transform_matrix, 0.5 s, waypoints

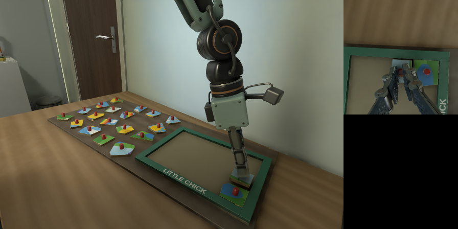R 535 -293 784, 16 -29 -94, -90 -44 -1, 10. Base. Camera 168 -403 1061, 67 62 -41, 69 -72 4
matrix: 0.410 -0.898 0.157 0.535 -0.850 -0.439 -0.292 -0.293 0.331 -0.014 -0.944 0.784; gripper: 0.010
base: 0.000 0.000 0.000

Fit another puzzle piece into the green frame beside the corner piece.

matrix: 0.428 -0.891 0.154 0.533 -0.842 -0.455 -0.290 -0.295 0.328 -0.005 -0.945 0.775; gripper: 0.000
